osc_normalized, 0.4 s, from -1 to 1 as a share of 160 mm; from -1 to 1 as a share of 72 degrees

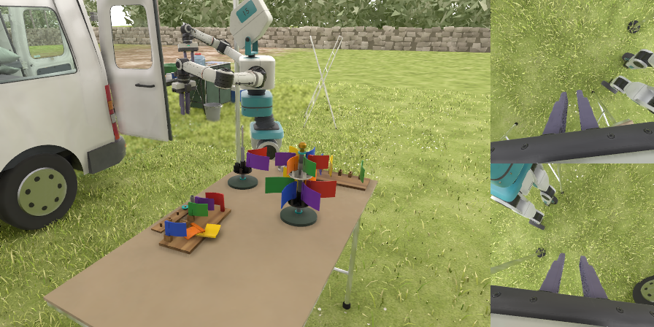R 478 -246 1217, -6 19 -98, 95 31 1, 31. L 450 289 1054, 3 -4 -100, -72 -70 0, 20. Base. Camera 153 2219 1527, -2 -93 -38, -100 2 -1

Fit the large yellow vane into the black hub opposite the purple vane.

[0.001, 0.004, -0.003, 0.000, 0.000, 0.000, 0.51, 0.000, 0.003, 0.002, 0.000, 0.000, 0.000, 0.69, 0.003, 0.000, 0.030]
